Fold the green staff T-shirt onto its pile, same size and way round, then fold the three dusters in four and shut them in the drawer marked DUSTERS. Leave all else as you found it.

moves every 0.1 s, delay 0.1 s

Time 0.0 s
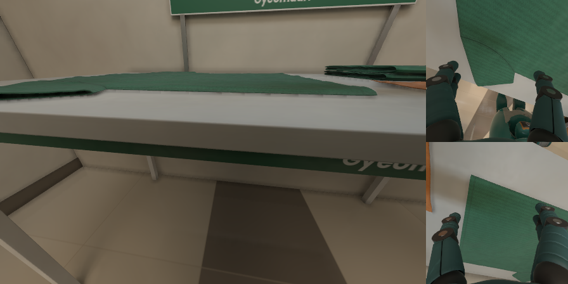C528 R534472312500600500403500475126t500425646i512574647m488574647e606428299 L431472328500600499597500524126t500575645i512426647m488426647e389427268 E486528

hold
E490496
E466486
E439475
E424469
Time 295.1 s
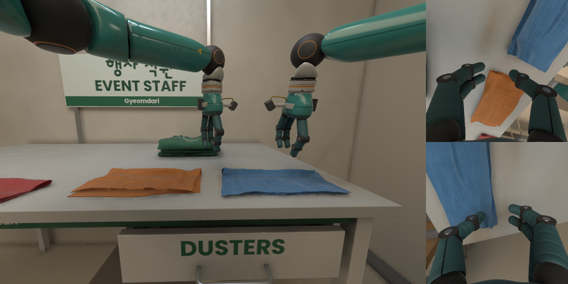C509 R554518349500597524499476597040t500471646i512528647m488528647e611464287 L497518355500600501541501409042t500530645i512471646m488471647e441462305 E500509

R486499491506500500500 L473498503499482500500
R487500492505500500500 L474498502500482500500
R487500492505500500500 L475499502500482500500
R487500492505500500500 L475499502499482500500t500501500i500499500
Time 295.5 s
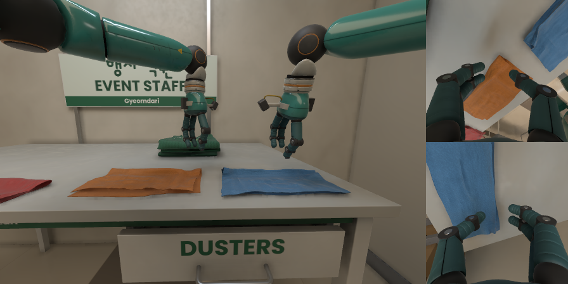C509 R548517345500595532499468595040t500471646i512528647m488528647e611464287 L485517356500600501565500424042t500530645i512471646m488471647e431462305 E500509

R488500492505500500500 L476499502499482500500
R488501492505500501500 L477499503500482500500
R488501491505500501500 L477499503500482500500
R488500492505500500500 L477499502500482500500i500499500m500499500
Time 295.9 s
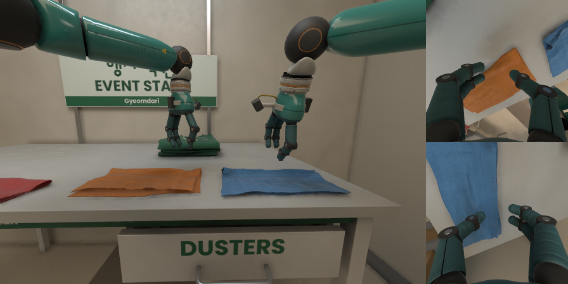C509 R543518342499592539499461592040t500471646i512528647m488528647e611464287 L475517358500600500583500444043t500531645i512471646m488471647e424462303 E500509

R489500492505500500500 L478500502500482500500
R490500493505500500500 L479500502500483500500
R492501493504500500500 L482500502500485500500
R493501494504500500500 L484500502500486500500
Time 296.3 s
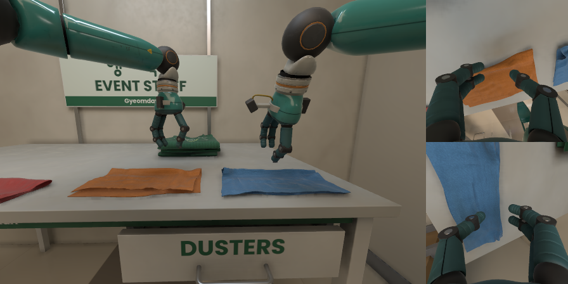C509 R538518339499589546499454589040t500471646i512528647m488528647e610465288 L466516358500600500594500467044t500531645i512470646m488470647e418461301 E500509

R494500495503500500500e497497502 L487500502500488500500
R495500496503500500500 L490499501500491500500t500501500
R497500497 L492499501500493500500
R498501498501500500500 L495500501500495500500
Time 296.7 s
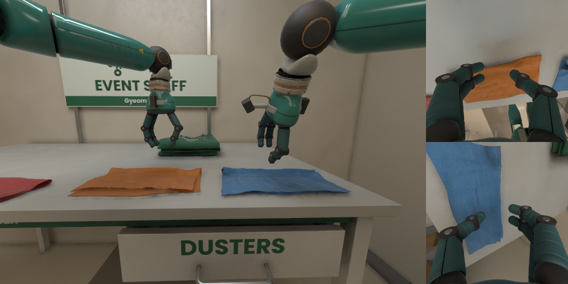C509 R536517337499587550499450587040t500471646i512528647m488528647e609464289 L461516359500600500598500481045t500531645i512470646m488470647e415461301 E500509

R499500499 L497501500500497500500
L499500500
hold
hold
B499500500
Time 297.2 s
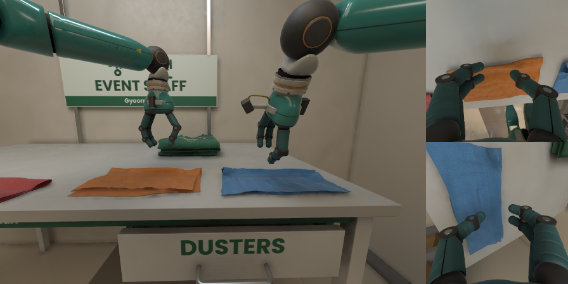C509 R536517337499587550499450587040t500471646i512528647m488528647e609464289 L461516359500600500599500484045t500532645i512470646m488470647e414461300 E500509

B491502501
B476504502
B461506504
B452507505
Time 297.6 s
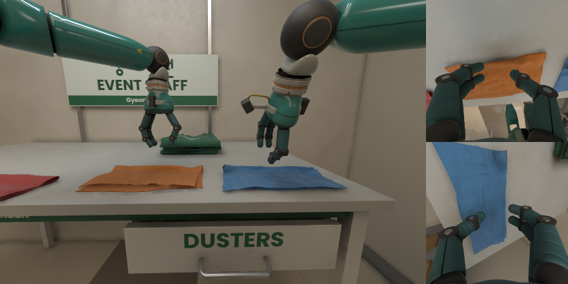C509 R535519328500587550500450587040t500471646i512528647m488528647e609466282 L460518350500600500599500483045t500532645i512470646m488470647e414463295 E500509

B452507504
B460506503
B476504502
hold
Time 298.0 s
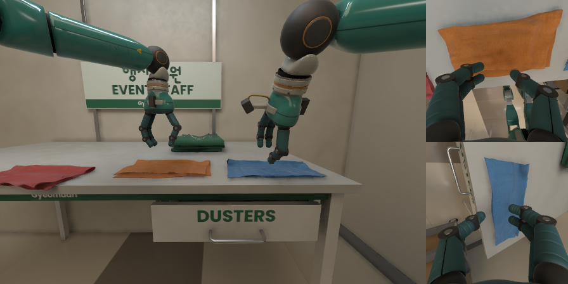C508 R532515333499586550499450586040t500471646i512528647m488528647e605463287 L457514355500600501599500484045t500532645i512470646m488470647e411459298 E500509

hold
hold
hold
hold
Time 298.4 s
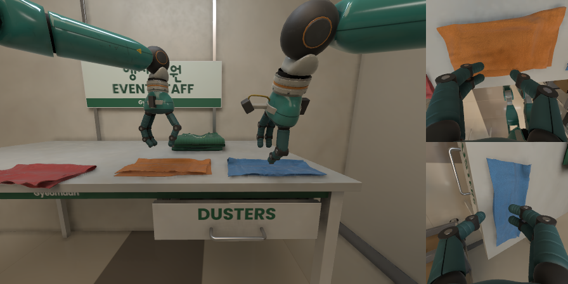C508 R536519337499587550499450587040t500471646i512528647m488528647e609466290 L460518358500600500599500484045t500532645i512470646m488470647e414463299 E500509

hold
hold
R498503496501500500500
R496505489
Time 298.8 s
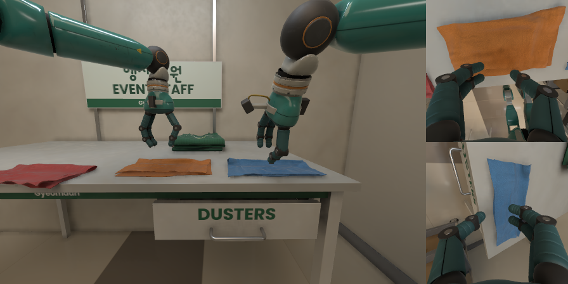C508 R536519337499586551499449586040t500471646i512528647m488528647e609466290 L460518359500600500599500484045t500532645i512470646m488470647e414463300 E500509

R495509483502500500500
R493513480504501500500
R491518477505501500500
R490523476506501500500t500501500m500499500
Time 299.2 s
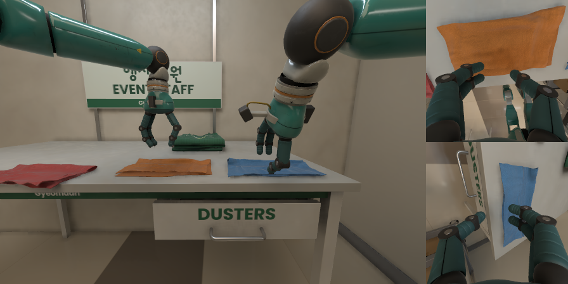C508 R533525328500584555499445584040t500471646i512528647m488528647e607471291 L460518359500600500599500484045t500532645i512470646m488470647e414463300 E500509

R489528480509501500500
R490531484512500499500t500502500i500499500e484530508
R490534487513500499500t500501500e483533507
R490536489514500500500t500501500m500499500e481538505
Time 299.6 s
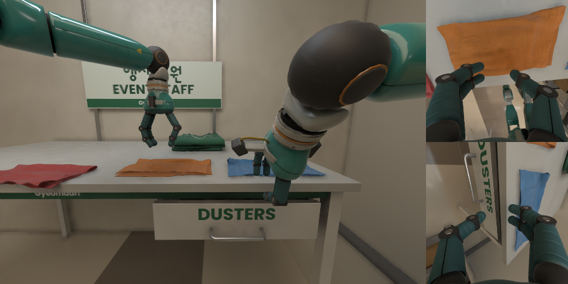C508 R528538321500574568500432574038t500472646i512527647m488527647e601483295 L460518359500600500599500484045t500532645i512470646m488470647e414463300 E500509

R491537491515500500500i500499500e481542501
R491537493515500500500t500501500e481542498
R491537496515500500500i500499500m500499500e480539496
R491537498515500500500t500501500e480537494
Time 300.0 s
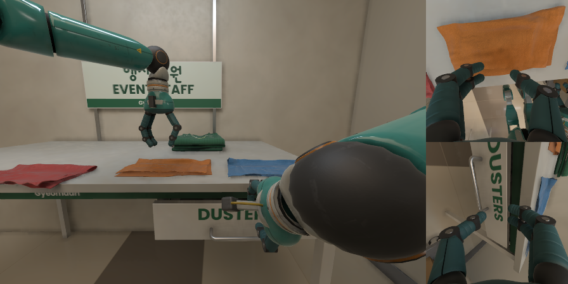C508 R524554318500557582500418557037t500473646i512527647m488526647e593501294 L460518359500600500599500484045t500532645i512470646m488470647e414463300 E500509

R491535501515499500500i500499500m500499500e481534493
R492534503515499500500e481530492
R494530505513500500500
R494524505510500500500i500499500m500499500
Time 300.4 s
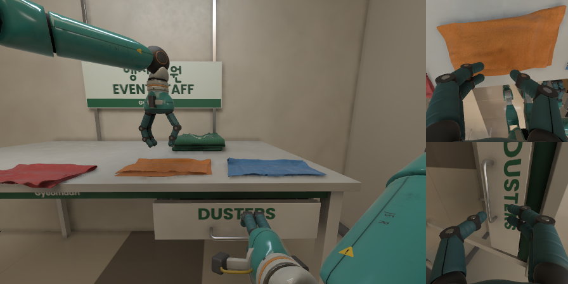C508 R521567320500538592500408538035t500473646i512526647m488526647e584514291 L460517359500600500599500484045t500532645i512470646m488470647e414462300 E500509

R496519504507499500500
R497513503505499500500
hold
hold
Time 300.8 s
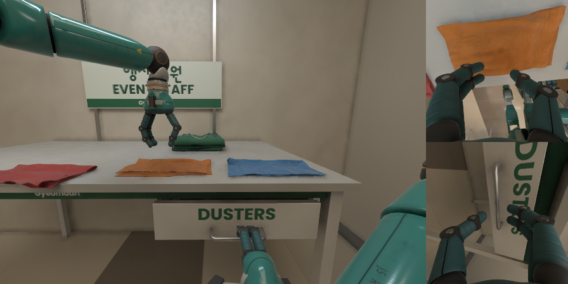C508 R519573321499531595500405531035t500473646i512525647m488525647e581519288 L460518359500600500599500484045t500532645i512470646m488470647e414463300 E500509

R500500501500500500500
hold
R500500500
R500500500
R500501503
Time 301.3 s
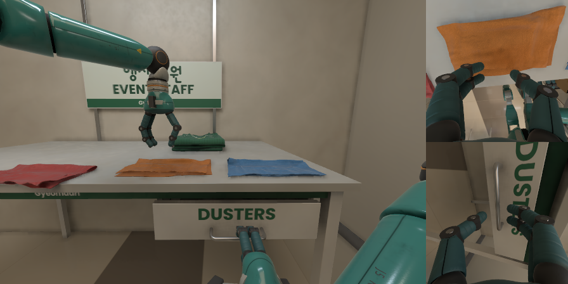C508 R519573321499531595500405531035t500473646i512525647m488525647e581519288 L460518359500600500599500484045t500532645i512470646m488470647e414463300 E500509

R499503507
R498503511e496497503
R497503513e495497504
R497504513e496498503
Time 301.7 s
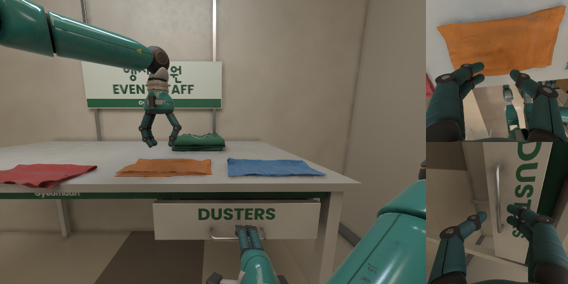C508 R519574325500531595500405531034t500473646i512525647m488525647e580518289 L460518359500600500599500484045t500532645i512470646m488470647e414463300 E500509

R498504513
R498503511
R498502508
R499501504
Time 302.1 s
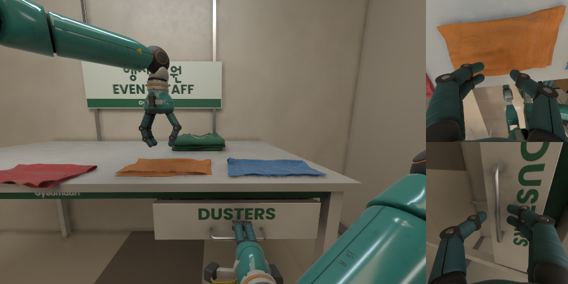C508 R518576330500531595500405531034t500473646i512525647m488525647e579518290 L460518359500600500599500484045t500532645i512470646m488470647e414463300 E500509

hold
hold
R500500500t500505500i500496500m500496500
Ri500495500m500495500
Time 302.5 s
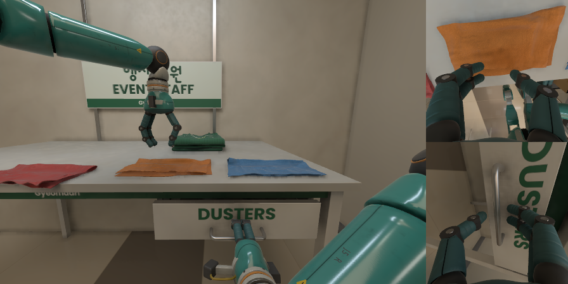C508 R518576331499531595500405531033t500474646i512524647m488524647e579518290 L460518359500600500599500484045t500532645i512470646m488470647e414463300 E500509

Rt500506500i500495500m500495500
Rt500506500i500495500m500495500
Rt500505500i500495500m500495500
Rt500505500i500495500m500495500
